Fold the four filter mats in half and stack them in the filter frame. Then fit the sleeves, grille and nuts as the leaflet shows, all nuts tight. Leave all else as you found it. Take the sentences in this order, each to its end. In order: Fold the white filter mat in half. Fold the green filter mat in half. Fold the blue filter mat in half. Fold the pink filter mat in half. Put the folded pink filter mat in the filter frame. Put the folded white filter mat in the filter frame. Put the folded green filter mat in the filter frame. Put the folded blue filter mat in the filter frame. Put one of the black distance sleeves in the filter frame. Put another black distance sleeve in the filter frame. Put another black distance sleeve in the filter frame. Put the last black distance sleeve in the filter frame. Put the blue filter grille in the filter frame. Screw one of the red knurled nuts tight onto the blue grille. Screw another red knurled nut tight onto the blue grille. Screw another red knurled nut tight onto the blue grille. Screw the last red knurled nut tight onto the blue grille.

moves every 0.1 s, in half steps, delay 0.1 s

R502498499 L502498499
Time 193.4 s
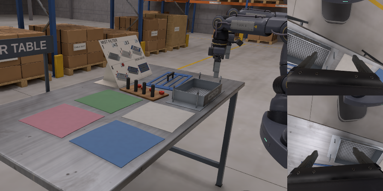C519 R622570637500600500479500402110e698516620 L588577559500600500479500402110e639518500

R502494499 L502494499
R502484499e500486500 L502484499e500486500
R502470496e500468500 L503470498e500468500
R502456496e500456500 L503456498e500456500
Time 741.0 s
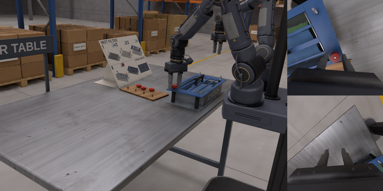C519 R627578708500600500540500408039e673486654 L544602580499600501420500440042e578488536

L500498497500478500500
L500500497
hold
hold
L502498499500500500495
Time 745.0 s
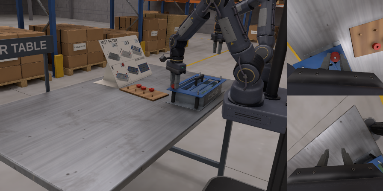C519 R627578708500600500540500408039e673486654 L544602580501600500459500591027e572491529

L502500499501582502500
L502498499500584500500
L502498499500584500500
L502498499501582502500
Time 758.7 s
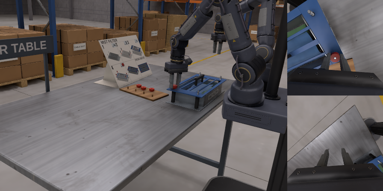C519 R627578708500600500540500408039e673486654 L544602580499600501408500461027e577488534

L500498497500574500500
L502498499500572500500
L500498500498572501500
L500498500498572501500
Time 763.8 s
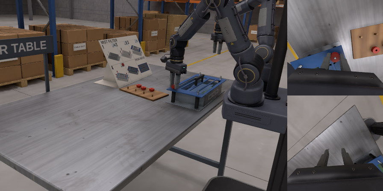C519 R627578708500600500540500408039e673486654 L543603580500600501447499585027e572491528

L502500499500532500500
L502500499500532500500
L502498499501532502500
L502498499501532502500
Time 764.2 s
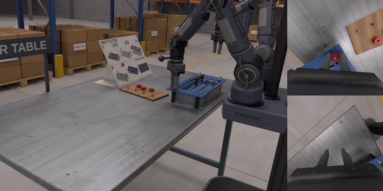C519 R627578708500600500540500408039e673486654 L543603580500600501469500595027e571492527

L502498499500532500500
L502498499500532500500
L502498499501532502500
L502498499500526500500
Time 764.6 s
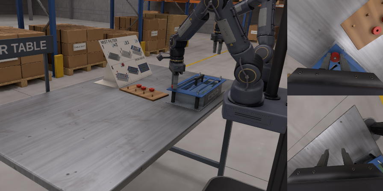C519 R627578708500600500540500408039e673486654 L543603580500600501492499600027e570493526

L502498499500516500500
hold
hold
hold
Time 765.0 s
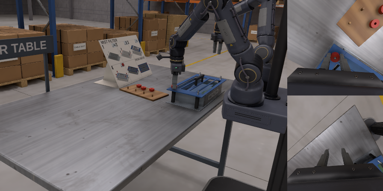C519 R627578708500600500540500408039e673486654 L543603580500600501504499600027e569493526

L502498499501518502500
L502498499501544502500
L502500499501558502500
L502500499500564500500
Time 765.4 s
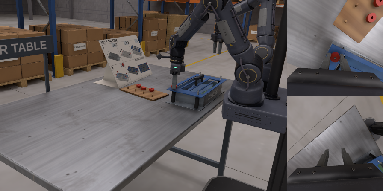C519 R627578708500600500540500408039e673486654 L543603580500600501524499597027e569493525

L502500499500566500500
L502498499500564500500
L502498499500544500500
L502498499501522502500
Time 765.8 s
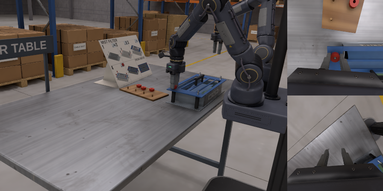C519 R627578708500600500540500408039e673486654 L543603580500600501564499577027e567495523

hold
L502498499500500500500
hold
hold
L502498499500500500515
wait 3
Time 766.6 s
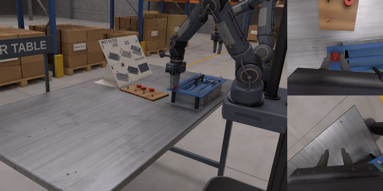C519 R627578708500600500540500408039e673486654 L543603580500600501568499574027e567495523

hold
hold
hold
L502500499500486500500
L502500499500440500500
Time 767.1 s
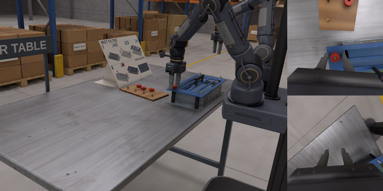C519 R627578708500600500540500408039e673486654 L544602580500600501568499574042e567495523

L500500497500398500500
L503498498500378500500
L503498498502378499500
L502498499502374499500
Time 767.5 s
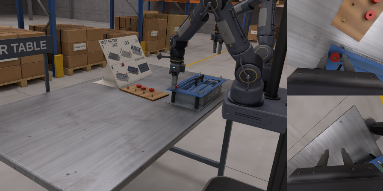C519 R627578708500600500540500408039e673486654 L544603580500600501514499599042e569493525

L502500499499372498500
L502498499499378498500
L502498499500374497500
L500498497502374499500
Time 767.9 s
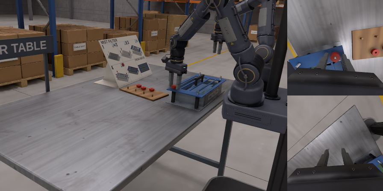C519 R627578708500600500540500408039e673486654 L544603580500600501431500573042e572491529

L502500499499374498500
L502500499499376498500
L502498499500376500500
L502498499500374500500
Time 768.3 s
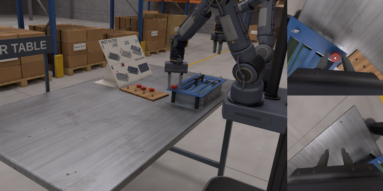C519 R627578708500600500540500408039e673486654 L544603580501600501400501492042e575489533

L502498499499390498500
L500500497502436499500
L500500497500478500500
hold
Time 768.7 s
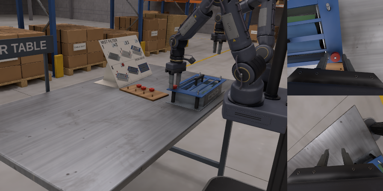C519 R627578708500600500540500408039e673486654 L544603580500600501431501427042e577488536

hold
hold
L502498499500500500495
hold
L502500499500500500495
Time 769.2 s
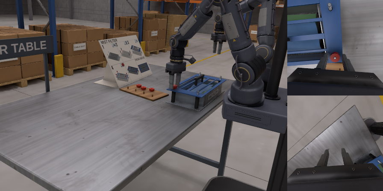C519 R627578708500600500540500408039e673486654 L544603580500600501433501426042e577488536

hold
L500500497502502499495
hold
L500498500501500502495
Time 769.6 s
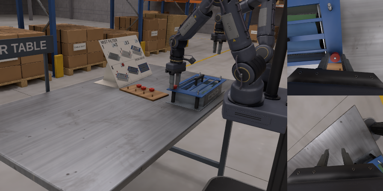C519 R627578708500600500540500408039e673486654 L544603580501600501432501427037e577488536

L502498499501500502495
L502498499500500500495
hold
L502500499500500500495
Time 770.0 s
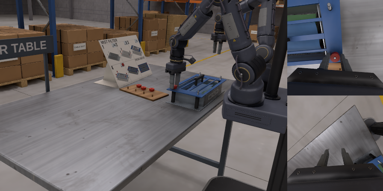C519 R627578708500600500540500408039e673486654 L544603580500600501432501427032e577488536

hold
hold
hold
hold
L502498499500500500495
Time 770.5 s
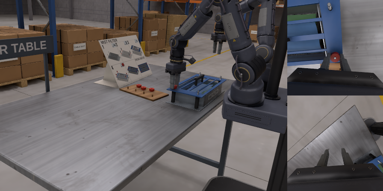C519 R627578708500600500540500408039e673486654 L544603580500600501432501427028e577488536

hold
L502498499500500500495
L502498499500500500504
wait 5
L502498499500510500500
L502498499500538500500
L502498499501568502500
L502498499501580502500
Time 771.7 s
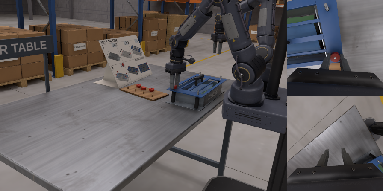C519 R627578708500600500540500408039e673486654 L544603580501600501424501435027e577488535

L502498499501582502500
L502498499501582502500
L502498499501584502500
L502498499500582503500
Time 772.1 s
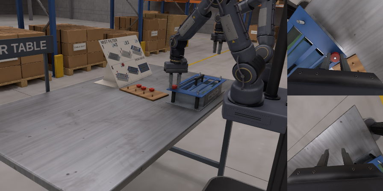C519 R627578708500600500540500408039e673486654 L544603580501600501401501488027e575489533

L500498497500584503500
L502498499501584502500
L502498499501582502500
L502498499501582502500
